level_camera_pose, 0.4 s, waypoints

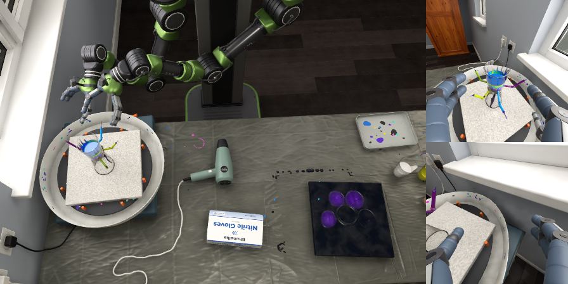R -572 1228 747, -63 58 -52, -64 0 77, 116, tips 0 -67 145, 12 66 146, -12 66 147. L -421 1108 645, -36 42 -83, -92 0 40, 105, tips 0 62 145, 12 -61 147, -12 -61 147. Camera 1469, -1 90 44, 100 1 0
R357807437437558448436500577116t500500500i500500500m500500500 L395777411464542417408500540105t500500500i500500500m500500500

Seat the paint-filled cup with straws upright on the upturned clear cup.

R357807437437557448436499577116t500500501i500499501m500499501 L397773417464543417408500540105i500499500
